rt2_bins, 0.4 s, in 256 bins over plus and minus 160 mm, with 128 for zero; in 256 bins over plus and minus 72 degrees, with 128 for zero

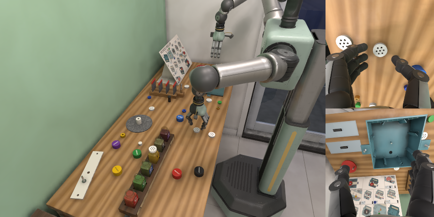R 399 -335 270, 1 0 -100, 0 100 0, 126, tips 0 -75 145, 23 74 147, 0 74 147, -23 74 147. L 396 227 54, -1 1 -100, 100 1 -1, 49, tips 0 34 145, 23 -33 147, 0 -33 147, -23 -33 146. Base. Camera 213 1126 859, 32 -73 -60, -93 -36 -5

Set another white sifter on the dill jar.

0 128 128 128 128 128 128 0 128 128 128 128 128 128 128 128 128 128 128 128 128 128 122 128 128 128 154 128 128 128 128 128 128 128 128 128 128 128 128 128 128 128
